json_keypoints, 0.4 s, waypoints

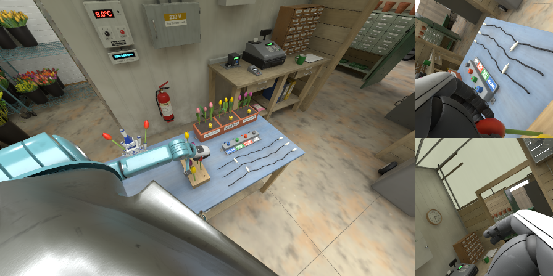R 435 -153 854, 57 79 -22, 81 -51 27, 96, tips 15 -12 123, 21 106 124, 4 106 125. L 392 297 169, 15 26 -95, -89 46 -1, 22, tips 15 -26 124, 21 -63 125, 4 -63 126. Base. Head 34 49. Camera 83 44 777, 55 37 -75, 56 -83 0
{"right": {"points": [365.9, -247.9, 880.7, 387.4, -123.3, 838.5, 481.8, -182.8, 870.4], "thumb": [15.0, -12.0, 123.1], "index": [21.2, 105.6, 124.3], "middle": [4.0, 106.3, 125.3]}, "left": {"points": [374.5, 265.0, 283.8, 373.8, 306.5, 169.3, 410.7, 287.2, 169.7], "thumb": [15.2, -26.5, 124.4], "index": [21.3, -62.9, 125.4], "middle": [4.1, -63.3, 125.5]}, "base": [0.0, 0.0, 0.000], "head": [0.599, 0.849]}

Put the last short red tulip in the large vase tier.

{"left": {"points": [374.6, 265.1, 314.9, 381.1, 302.8, 200.4, 403.5, 291.1, 200.6], "thumb": [15.1, -31.3, 123.6], "index": [21.3, -59.4, 125.1], "middle": [4.1, -63.0, 124.5]}, "base": [0.0, -0.2, 0.000]}
